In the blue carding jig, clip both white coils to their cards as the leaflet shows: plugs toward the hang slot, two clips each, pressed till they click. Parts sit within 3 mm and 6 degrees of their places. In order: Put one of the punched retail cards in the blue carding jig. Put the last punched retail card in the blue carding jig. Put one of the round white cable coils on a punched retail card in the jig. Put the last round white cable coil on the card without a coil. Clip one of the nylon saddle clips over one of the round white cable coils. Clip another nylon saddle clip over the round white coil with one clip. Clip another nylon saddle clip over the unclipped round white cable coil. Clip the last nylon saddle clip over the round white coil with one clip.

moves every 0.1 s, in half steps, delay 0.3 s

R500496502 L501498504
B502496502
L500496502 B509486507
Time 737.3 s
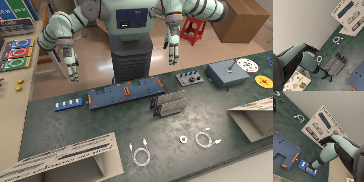C553 R434619365500600500517500401081t513490603i518589604m503590605e379620419 L536595369500600500483500599081t513510603i518411604m503410605e596576424

R498500500 B517474514
L491500491 B523463519
B528456522
B530454523
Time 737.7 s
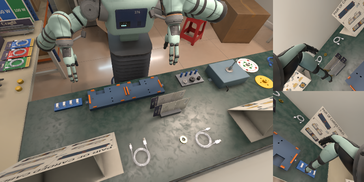C553 R434618362499600500518500402081t513490603i518589604m503590605e378620416 L536595367500600499482500598081t513510603i518411604m503410605e594576422

B528456523
B524463520
B518472515
B510484508
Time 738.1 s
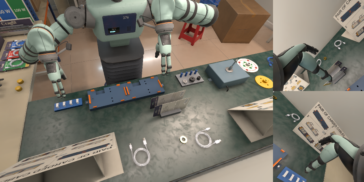C553 R424620340500600501525500403081t513490603i518589604m503590605e368620394 L525596353500600500475500597081t513510603i518411604m503410605e582576414

hold
hold
hold
hold
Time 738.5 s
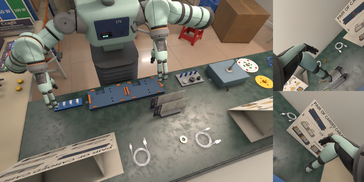C553 R421620330500600501529500404081t513490603i518589604m503590605e361619378 L522595346500600500471500596081t513510603i518411604m503410605e576576409

hold
hold
hold
hold
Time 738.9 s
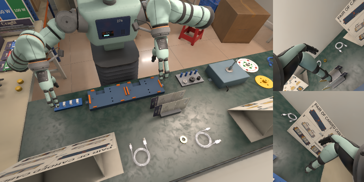C553 R422619331500600500529500404081t513490603i518589604m503590605e361620378 L523595347500600500471500596081t513510603i518411604m503410605e575576409

L503498506
R502498502
R500500500e509506503 L500500500e498502500
R500500502e509506509 Le498498502
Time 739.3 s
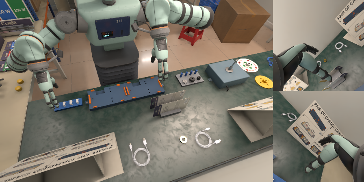C553 R422619331500600500529500404081t513490603i518589604m503590605e361620378 L523595347500600500471500596081t513510603i518411604m503410605e575576409

Re512506512 Le499496504
Re514506514 Le499496504
Re517504518 Le497494507
Re519504521 Le497492509
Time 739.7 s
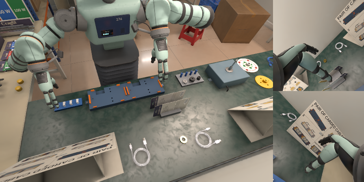C553 R422620330500600500529500404081t513490603i518589604m503590605e362620379 L523596347500600500471500596081t513510603i518411604m503410605e575575409

Re520504523 Le497492509
Re520500523 Le497492509
Re518498526 Le497490509
Re518496526 Le495490509
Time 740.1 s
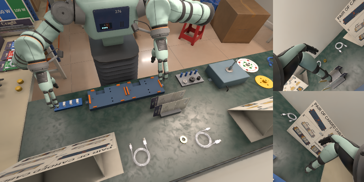C553 R422620331500600500529500404081t513490603i518589604m503590605e364620384 L523595347500600500472500596081t513510603i518411604m503410605e575573411

R500496502e516492526 L501498504e495490509
Re514492522 Le497490509
Re511492519 Le497492507
Re508492513 L500498502e497494505
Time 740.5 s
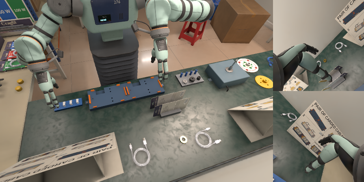C553 R422620331500600500529500404081t513490603i518589604m503590605e368620389 L523595347500600500472500596081t513510603i518411604m503410605e574570413

R500496502e507494509 L500494502e496494503
R501494504e505496505 Le498498502
hold
hold
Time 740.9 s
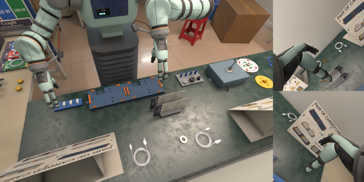C553 R422620331500600500529500404081t513490603i518589604m503590605e370617394 L522595347500600500472500596081t513510603i518411604m503410605e573567415

R500498500 L503498504m500501500
R495504497 L507506505t500494501i500506501m500506500
R491512493 L513518508t500489501i500511501m500512500
R481528485 L524536511t500488501i500512501m500512500
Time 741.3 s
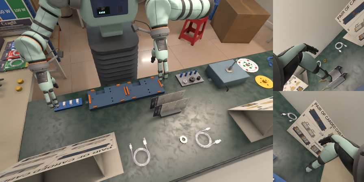C553 R422620331500600500529500404081t513490603i518589604m503590605e370617395 L523595347500600500471500596081t513510603i518411604m503410605e573567415

R472546476 L535556515t500488500i500511500m500512500
R465558469 L543570518t500489500i500511500m500512500
R460564464 L549578519t500488500i500510500m500512500
R460568464 L549580519t500496500i500501500m500501500
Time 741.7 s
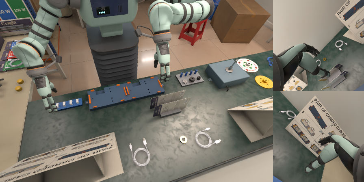C553 R418626327500600501529500404081t513490603i518589604m503590605e370619397 L527602348500600500472500596063t513499605i518423606m503423605e576570418

R460568464 L549580519t501485498i500508499m500504499
R462562465 L547580519498498500500t500498500i500505500m500504500
R467552471 L545580517i500502500m500502500
R477536481 L541576514t500488497i500509498m500506499
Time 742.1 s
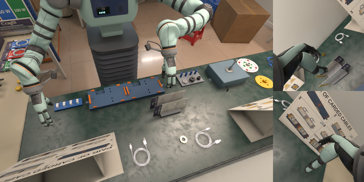C553 R410641319500600501529501404081t513490603i518589604m503590605e370622401 L537621352500600500472500596043t513488605i518432606m503432605e582581427

R486520490 L530568512t499500500i500501500m500502500
R493506497 L516548510t500492498i500506499m500503499
R498498500498500500500 L505528505t500506501i500496501m500499501
L500512502
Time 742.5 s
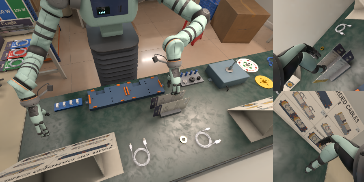C553 R404652313500600501529501404081t513490603i518589604m503590605e371624402 L547639355500600500471500596027t513479603i518441605m504438605e585590437

hold
L500498502
hold
hold
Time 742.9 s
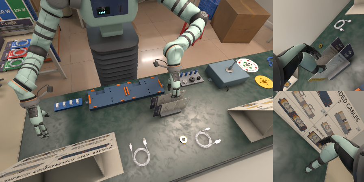C553 R403652313500600500529500404081t513490603i518589604m503590605e371624402 L548645355500600499471500596032t513482604i518438605m504438605e585594439

hold
R500494502 L500494502
R501492504 L500492502
hold
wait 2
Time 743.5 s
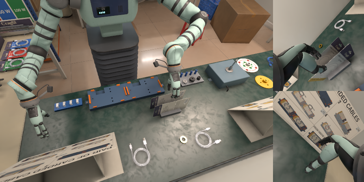C553 R403652313500600500529500404081t513490603i518589604m503590605e371624402 L548645355500600499471501596033t513483604i518437605m504437606e585594439

L499506504t500495500i500505500m500506500
L497518507
L497530507500500498500t500495500i500506500m500506500
L499536506t500496500i500506500m500506500
L499532504t500497500i500506500m500506500
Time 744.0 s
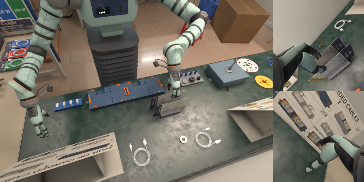C553 R403652313500600500529500404081t513490603i518589604m503590605e371624402 L548645356500600499471501596031t513483604i518438606m504439606e585594439

L500522502t500497501i500506500m500506500
L500510502498500500500t500496500i500506499m500506499
Lt500495500i500506500m500506500
Lt500494500i500505500m500505500
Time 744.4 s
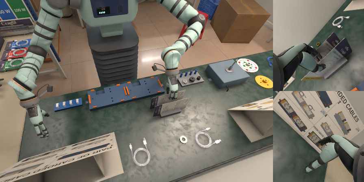C553 R403652313500600500529500404081t513490603i518589604m503590605e371624402 L547653356501600499471501596018t513477604i518446606m504447606e584598440

Lt500495500i500505500m500505500
Lt500495500i500505500m500504500
Lt500494500i500504500
Lt500494500
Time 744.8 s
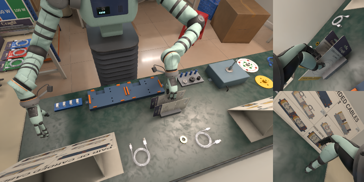C553 R403652313500600500529500404081t513490603i518589604m503590605e371624402 L547654356501600499471501596008t513473605i518452606m504453606e583599440

Lt500497499i500503499m500502499
Lt500494497i499506498m500504498
Lt501490496i499508497m500505497
L500496502t501489496
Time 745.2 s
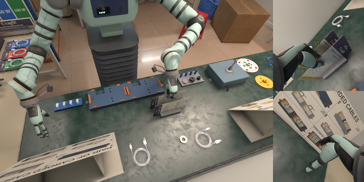C553 R403652313500600500529500404081t513490603i518589604m503590605e371624402 L547654356501600499471501596000t513467605i518457606m503457606e583599440

L500486502t501488496i499508497m501505498
L500472502
L498452502
L493440505
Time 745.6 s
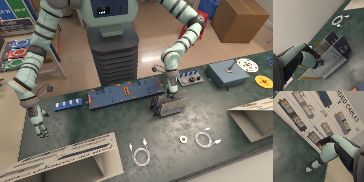C553 R403652313500600500529500404081t513490603i518589604m503590605e371624402 L547654356501600499471501596000t513467605i518459605m503458605e583599440

L467450509504500501500
L437468512506500501500
L415486515509500503500e471504454
L405498516510500502500e462510449
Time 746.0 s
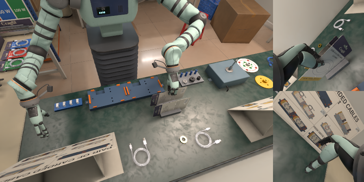C553 R403652313500600500529500404081t513490603i518589604m503590605e371624402 L547645357501600499471502596000t513467605i517459605m504459605e585595440

L403502517510500502500e454516448
L402504519509500503500e450516451
L402504521509500503500
L404502519509502503500
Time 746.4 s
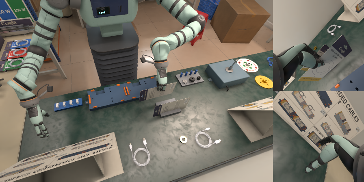C553 R403652313500600500529500404081t513490603i518589604m503590605e371624402 L529642360499600505471495595000t513467605i517459605m504459605e579596430

R500496502 L404504519509502505500
L404504519511500504500
L404502519509500503500i500506498
L404504521509500503500
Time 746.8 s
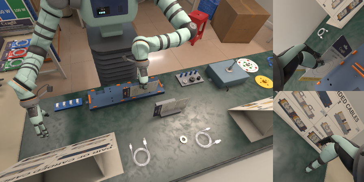C553 R403652313500600500529500404081t513490603i518589604m503590605e371624402 L507643364497599511471488595000t513467605i517459605m504459605e567599419

L404504521509500505500
L406502518509500505500
L412502518507500503500
L423502516507500503500
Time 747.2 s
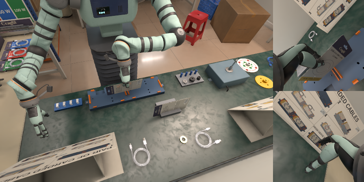C553 R403652313500600500529500404081t513490603i518589604m503590605e371624402 L485645367495598519472481594000t513467605i518459605m504459606e550601410

L446500514
L469498509502500502500
L486498504
hold
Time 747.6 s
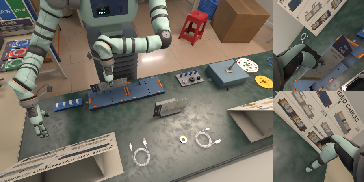C553 R403652313500600500529500404081t513490603i518589604m503590605e371624402 L465646371493597525472474592000t513467605i518459605m504459606e533601405

hold
L503496504
L503498504
L502502502504502501500
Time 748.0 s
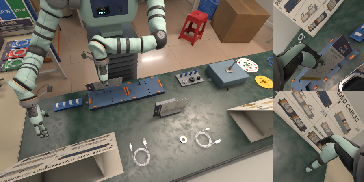C553 R403652313500600500529500404081t513490603i518589604m503590605e371624402 L461647372493596526472473592000t513467605i518459605m504459606e529601405

L502508500509502503500
L502510500507502503500
L502512502504500501500
L503512504
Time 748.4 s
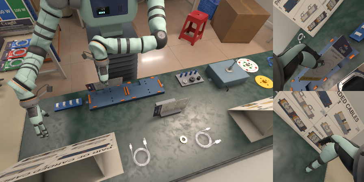C553 R403652313500600500529500404081t513490603i518589604m503590605e371624402 L461647372492596528473471592000t513467605i518459605m504459606e530602405

L501508504
L501502504t502487495i499505498
hold
hold
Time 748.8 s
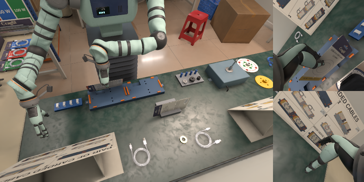C553 R403652313500600500529500404081t513490603i518589604m503590605e371624402 L461650372491594532473467591000t513467605i518459605m504459606e529603406

L502498500t501491497i500504498m500503498
L503500495498500500500t500497499i500501499m500501499
L506504489496500499500t500501500i500499500m500499500
L508508485t500501500i500498501m500499500
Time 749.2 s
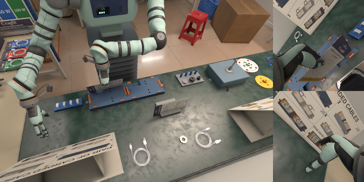C553 R403652313500600500529500404081t513490603i518589604m503590605e371624402 L461651372491594532473467591000t513467605i517459605m504459606e529604406

L507510483t500501500i500497501m500498500
L507514481496500501500t500501500i500496501m500497500
L507518481t500505499i500492500m500493500
L507522483496500499500t500511499i500483499m500488500
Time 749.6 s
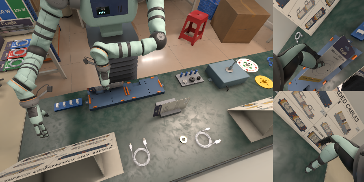C553 R403652313500600500529500404081t513490603i518589604m503590605e371624402 L462652369492595530473469591000t513470605i517459605m504458605e529604406

L508526487t500516499i500480499m500484500
L506528489496500501500t500517500i500481499m500483500
L505528491t500510500i500489500m499487500
L505528493496498501500t500504500
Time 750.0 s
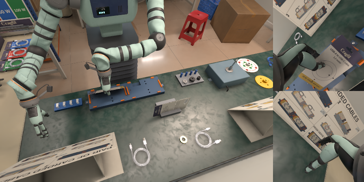C553 R403652313500600500529500404081t513490603i518589604m503590605e371624402 L463657364492596528473471592011t513475604i517451606m504451605e528605407

L504524497496500499500
L502518500496500499500
L503510495
L505502491
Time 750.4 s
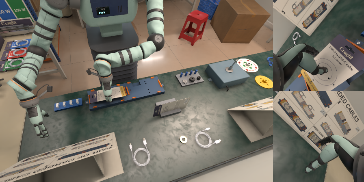C553 R403652313500600500529500404081t513490603i518589604m503590605e371624402 L464664362492596526472473592044t513489604i517433605m504433605e527608408

L504496489
L504494489
L503496493
hold
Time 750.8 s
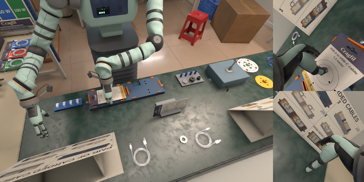C553 R403652313500600500529500404081t513490603i518589604m503590605e371624402 L465667360493597525472474593044t513489604i517432605m503432605e526609409

hold
hold
hold
hold
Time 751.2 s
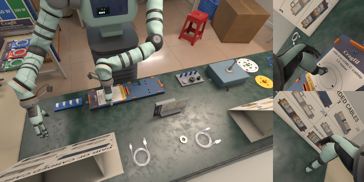C553 R403652313500600500529500404081t513490603i518589604m503590605e371624402 L465667358493597525472474593044t513489604i517432605m503432605e526608408

L503496504
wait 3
L500486502t500495500i501505500m500505500
L502472502498500500500i500503500m500502500
L511452504496500501500t500498500i500501500m500502500
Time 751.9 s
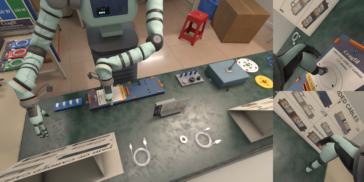C553 R403652313500600500529500404081t513490603i518589604m503590605e371624402 L465667358493597525472474593044t513489604i517432605m503432605e526608408

L522436509494500499500t500499500i500501500m500501500
L549442515493500497500t500495500i500504500m500502500
L578454520493500497500t500499500i500501500m500501500
L591462525493500497500t500495500i500503500m500502500
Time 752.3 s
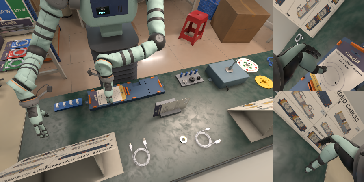C553 R403652313500600500529500404081t513490603i518589604m503590605e371624402 L467660358493597522472477593038t513486604i517435605m503435605e528607407

L593466524493500497500t500501500i500499500m500501500
L595470524495500497500t500501500i501500500
L596472520495500497500i500499500
L597476510493500497500
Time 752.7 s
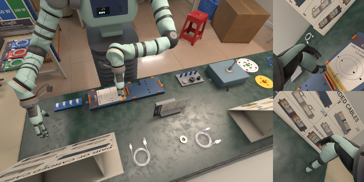C553 R403652313500600500529500404081t513490603i518589604m503590605e371624402 L483650362494599516472483594032t513482604i518438605m503437605e545604410

L597480497493500497500
L597486485493500497500
L595494471493500497500
L591498462493500497500
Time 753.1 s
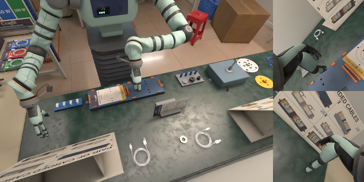C553 R403652313500600500529500404081t513490603i518589604m503590605e371624402 L505645365496599511472489595034t513484604i518437605m503437605e563601418

L588500456493500497500
L586500454492498499500e525482520
L584502457492498499500
L579500460491500497500
